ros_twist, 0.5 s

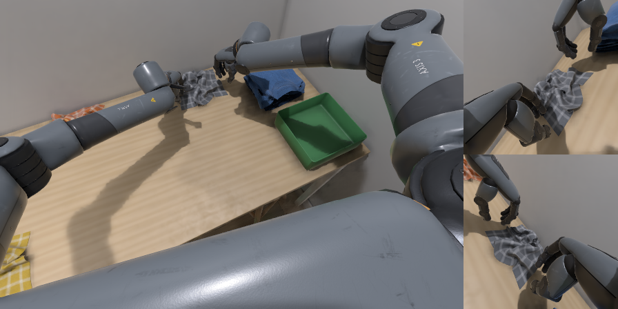R 715 -158 93, 3 0 -100, 86 50 3, 24, tips 17 26 123, 25 67 125, 6 67 125, -14 67 121. L 694 26 66, 5 -2 -100, -96 27 -5, 24, tips 17 -27 123, 25 -67 124, 6 -67 125, -14 -67 121. Base. Camera 112 -17 661, 44 -12 -89, -26 -96 0

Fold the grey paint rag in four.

right_twist: {linear: {x: 0.010, y: 0.010, z: -0.056}, angular: {x: -0.01, y: 0.04, z: 0.03}}
right_gripper: {position: 0.024}
right_thumb: {thumb_x: 0.000, thumb_y: 0.000, thumb_z: 0.000}
right_index: {index_x: 0.000, index_y: 0.000, index_z: 0.000}
right_middle: {middle_x: 0.000, middle_y: 0.000, middle_z: 0.000}
right_ring: {ring_x: 0.000, ring_y: 0.000, ring_z: 0.000}
left_twist: {linear: {x: 0.015, y: -0.003, z: -0.030}, angular: {x: 0.02, y: 0.08, z: 0.08}}
left_gripper: {position: 0.024}
left_thumb: {thumb_x: 0.000, thumb_y: 0.000, thumb_z: 0.000}
left_index: {index_x: 0.000, index_y: 0.000, index_z: 0.000}
left_middle: {middle_x: 0.000, middle_y: 0.000, middle_z: 0.000}
left_ring: {ring_x: 0.000, ring_y: 0.000, ring_z: 0.000}
cmd_vel: {linear: {x: 0.000, y: 0.000}, angular: {z: 0.000}}
